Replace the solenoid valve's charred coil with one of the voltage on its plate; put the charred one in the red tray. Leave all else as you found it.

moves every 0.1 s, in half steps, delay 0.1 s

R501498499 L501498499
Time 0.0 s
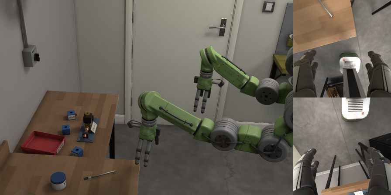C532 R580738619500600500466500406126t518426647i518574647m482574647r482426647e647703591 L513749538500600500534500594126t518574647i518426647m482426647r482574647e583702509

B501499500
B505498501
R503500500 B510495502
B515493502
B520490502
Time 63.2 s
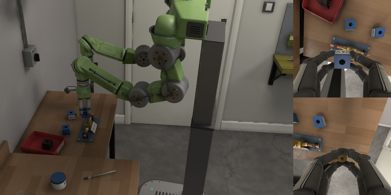C532 R432754682500600500486500599000t518496645i518504645m482506647r482495647e508707682 L435754622500600499488501599035t518526646i518475646m482475646r482526646e504713595

L505514537501526501500
L504520513501516501500
L504512501500508500500
hold
L501498499501500501500
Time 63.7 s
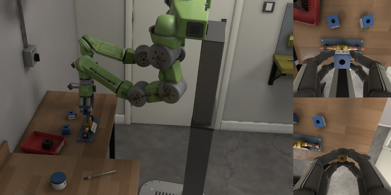C532 R432754682500600500486500599000t518496645i518504645m482506647r482495647e508707682 L436758629500600499506501600035t518526646i518475646m482475646r482526646e504714597

hold
hold
L503496500
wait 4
L501498499
hold
hold
hold
L503506497
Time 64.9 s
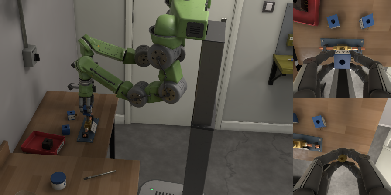C532 R432754682500600500486500599000t518496645i518504645m482506647r482495647e508707682 L436758629499600500506500600035t518526646i518475646m482475646r482526646e504715597

L503512497
L504514499e494518503
L501512499e494516503
L501510499e494508503
L503506500500500500500e497502500
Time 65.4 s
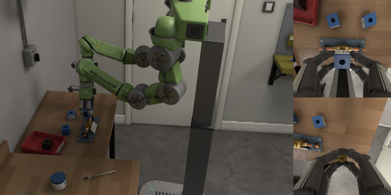C532 R432754682500600500486500599000t518496645i518504645m482506647r482495647e507708682 L436762628500600500506500600035t518526646i518475646m482475646r482526646e504718596

L504506499t500481493i500528488m500526490r500473490e496502501
Le496500501
L501498499500500500500
hold
hold
L501508499
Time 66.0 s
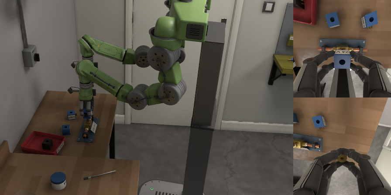C532 R432754682500600500486500599000t518496645i518504645m482506647r482495647e507708682 L436763629500600500506500600035t518526646i518475646m482475646r482526646e504718596

L501518499
L501526499
L501528499
L504522499
L504516499t500485495i500522492m500520493r500479493
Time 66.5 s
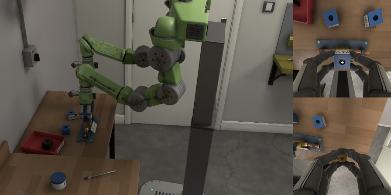C532 R432754682500600500486500599000t518496645i518504645m482506647r482495647e507708682 L436770629500600500506500600035t518526646i518475646m482475646r482526646e505721596

Lt500495498i500508498m500507498r500493498
L501502499t500501500i500499500m500499500r500501500
Lt500501500i500499500m500499500r500501500
Lt500501500i500498500m500498500r500501500
Lt500502500i500498500m500498500r500502500
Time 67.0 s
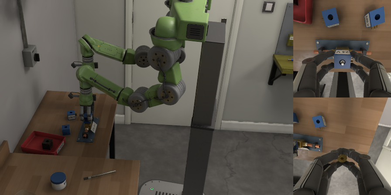C532 R432754682500600500486500599000t518496645i518504645m482506647r482495647e507708682 L436771628500600500506500600039t518528646i518473646m482473646r482528646e505722596

Lt500505500i500494500m500494500r500505500
Lt500508500i500493500m500492500r500508500
Lt500506500r500506500
Li500496500
Li500498501
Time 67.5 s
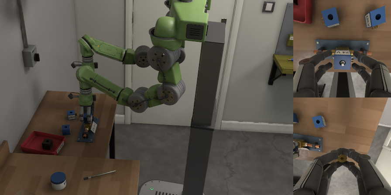C532 R432754682500600500486500599000t518496645i518504645m482506647r482495647e507708682 L436771628500600500506500600055t518536646i518465646m482465646r482535646e505722596

hold
hold
L503482500
R503498497 L501464499
R503500486500494500500 L501442493
R506500469500486500500 L502432482500498500500
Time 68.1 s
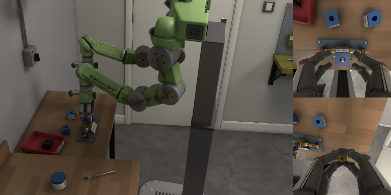C532 R432754681500600500485500599000t518496645i518504645m482506647r482495647e507708682 L436764628500600500506500600056t518536646i518464647m482464646r482536646e505719596

R509502446500478500500 L495450449500490500500
R509504427500472500500 L489476418500486500500
R509506415500466500500 L488490402500484500500
R510504411500464500500t500505498i500493497m500489495r500512495 L488494400499482499500
R510504411500464500500i500492496m500488494r500513494 L488494402499482499500
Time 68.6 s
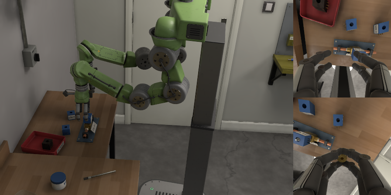C532 R434755662500600500458500591000t519497645i518504645m482506647r482495647e508708675 L433756607500600500493500600056t518536646i518464647m482464646r482536646e506715590

R509504412499464501500t500507497i500491496m500486494r500514493 L489494404500484500500
R509504412499464501500t500504498i500494497m500490495r500511495 L489494404499484501500
R512506412500464500500t500505498i500493497m500489495r500512495 L489494404497482500500
R512504412497464500500t500506497i500492496m500487494r500513493 L488494408497482500500
R509508418497464500500t500507496i500490495m500486493r500515492 L489494415497486500500
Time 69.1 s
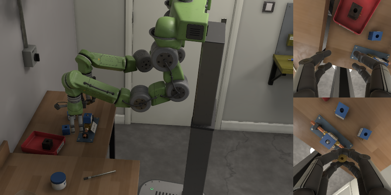C532 R436757638500600500430500572000t519496646i518504645m482506647r482495647e506707666 L429755581500600500477500597056t518536646i518464647m482464646r482536646e504713584

R507516439499464501500 L492494435499490501500
R506522466499468501500 L496496459500492500500
R506522489499476501500r500514493 L500496483
R504516501500484500500t499506497i500492496m500488494r500512494 L503496497
R504508504499492499500t499505498i500494497m500490495r500511495
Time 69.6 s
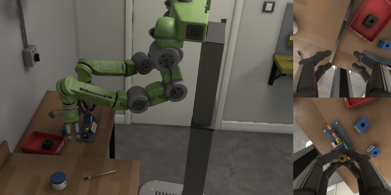C532 R436763628500600501414500551000t519496645i518504645m482506647r482495647e506707662 L427755570500600501471500596056t518536646i518464647m482464646r482536646e501712581

L503498503499500501500
R501498501499500501500i500494498m500490496
hold
hold
hold
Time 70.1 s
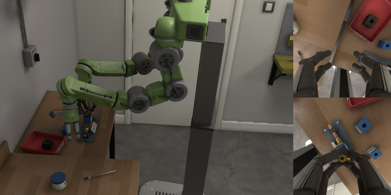C532 R436763628500600500414500550000t519497645i518504645m482507647r482495647e506708662 L428755571500600500471500596056t518536646i518464647m482464646r482536646e501712582

hold
hold
R503498503 L503498503
R501498504 L503498503
L503498503
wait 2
R504500501
R504504501
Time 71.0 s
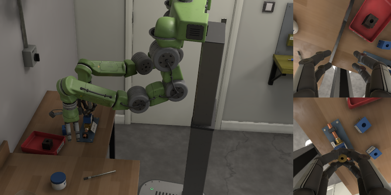C532 R436763629500600500414500551000t519497645i518504645m482507647r482495647e506708662 L428755571500600500471500596056t518536646i518464647m482464646r482536646e502712582

R503504500
R503504500
R503506500
R504506501
Ri500493497m500489495
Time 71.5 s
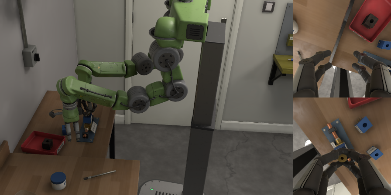C532 R436765629500600500414500551000t519497646i518504646m482507647r482495647e506709662 L428755571500600500471500596056t518536646i518464647m482464646r482536646e502712582

Rt500505497i500492496m500487494r500513494
R503502503t500506497i500491495m500486493r500514493
Rt500507497i500490495m500485493
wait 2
R503502503500526500500
R503500503500556500500
R503500503500582500500
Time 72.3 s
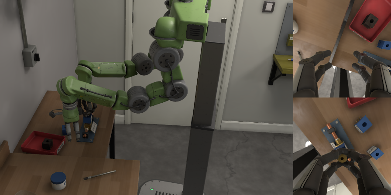C532 R436765629500600500421500561000t519496646i518503645m482504646r482497646e506709662 L428755571500600500471500596056t518536646i518464647m482464646r482536646e501712582

R503500503500602500500
R503498503500610500500
R503498503500612500500
R503498503501612499500
R503498503500610500500
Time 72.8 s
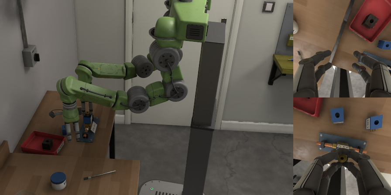C532 R436765629500600500505500600000t519496646i518503645m482504646r482497646e505713662 L428755571500600500471500596056t518536646i518464647m482464646r482536646e502712582

R501498501501610501500
R503498503501610501500
R503498503500612500500
R501498501500612500500
R501498501500610500500
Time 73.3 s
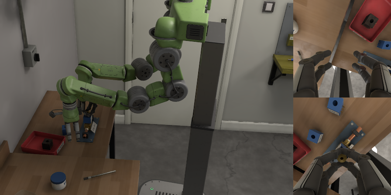C532 R436765629500600500589500547000t519495647i518503645m482504646r482497646e505717662 L428755571500600500471500596056t518536646i518464647m482464646r482536646e502712582

R503498503500610500500
R503498503500610500500
R503498503500612500500
R503498503500612500500
R503498503500610500500
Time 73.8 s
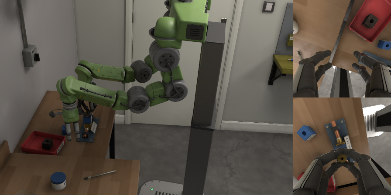C532 R436765629500600500585500448000t519496646i518503645m482504646r482497646e504720661 L427755571500600500471500596056t518536646i518464647m482464646r482536646e502712582

R503498503500610500500
R503498503500610500500
R503498503500610500500
R503498503500612500500
R503498503500612500500
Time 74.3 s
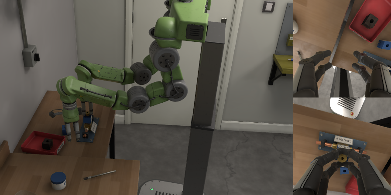C532 R436765629500600500499500400000t519496646i518503645m482505646r482497646e503723661 L428755571500600500471500596056t518536646i518464647m482464646r482536646e502712582

R503498503500610500500
R503498503501610501500
R501498501501612501500
R503498503500612500500
R503498503499610501500
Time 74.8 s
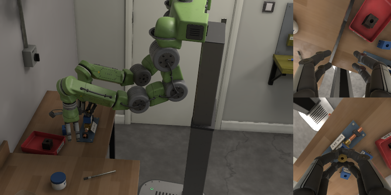C532 R436765629500600501413500451000t519496646i518503645m482505646r482498646e503725661 L428755571500600500471500596056t518536646i518464647m482464646r482536646e502712582

R503498503499610501500
R503498503500608500500
R503498503500592500500
R503498503500570500500m500487494
R503498503500538500500t499502498i500497498m500494496r500505497
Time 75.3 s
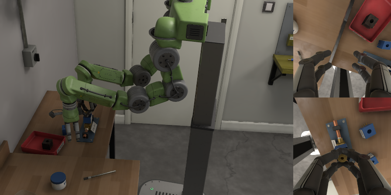C532 R436765629500600500409500541000t519496646i518503645m482505646r482498646e503726661 L427755571500600500471500596056t518536646i518464647m482464646r482536646e502712582

R503498503500514500500t499492500i500508501m500506500r500492500
Rt499485501i500516502m500514501r500483501
Rt500484501i500518502m500516501r500481501
Rt500489500i500516501r500485501
Rt500497500i500506501m500505500r500494501
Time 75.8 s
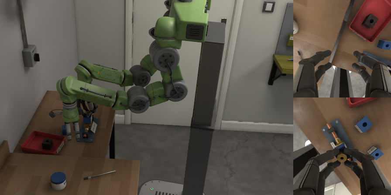C532 R436765629500600500414500551021t518481647i518517646m482517646r482482646e503726661 L428755571500600500471500596056t518536646i518464647m482464646r482536646e502712582

Ri500501500r500499500
Rr500501500
hold
R503498500i500499500r500501500
R503498500
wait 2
R501498501500474500500
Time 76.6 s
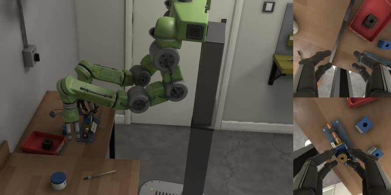C532 R436765629500600500414500551024t518480647i518520646m482520646r482480646e503726660 L428755571500600500471500596056t518536646i518464647m482464646r482536646e502712582

R501496501500444500500
R504496501499416501500
R504496501499398501500
R501498501500392500500
R501498501500390500500
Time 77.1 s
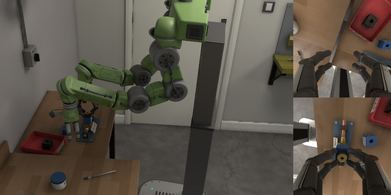C532 R436764629500600500403500476024t518480647i518520646m482520646r482480646e503725661 L428755571500600500471500596056t518536646i518464647m482464646r482536646e502712582

R501498501500388500500
R503498503500390500500
R504498501500390500500
R503498503500390500500
R501498501500388500500
